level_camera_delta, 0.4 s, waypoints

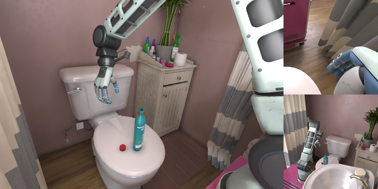R -92 262 521, 31 92 24, -36 35 -86, 50, tips 13 8 104, 18 70 105, 3 70 105, -10 71 102, -23 73 92. Camera 603, 4 43 90, 100 -9 0

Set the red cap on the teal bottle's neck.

R508616538482451507501t500500500i500500500r500500500l500499500
